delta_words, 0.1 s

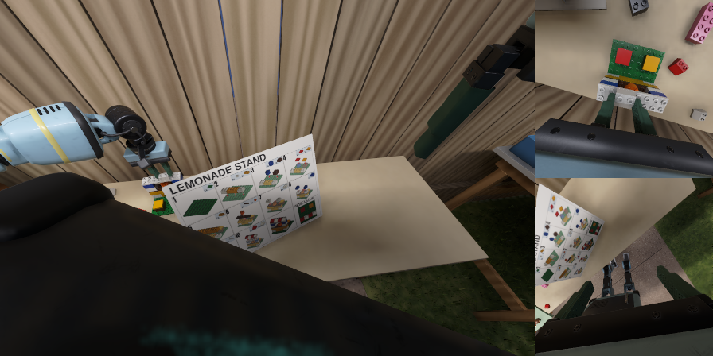R 223 125 123, 0 100 0, 94 0 -34, 110. L -364 481 397, 0 100 1, -97 0 -23, 31. Base. Head 20 52. Camera 1377, 0 79 62, 100 0 0

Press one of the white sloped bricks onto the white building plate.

R left 1 away 2 tipaway 0 L up 3 tipaway 0 close 30 B500500500
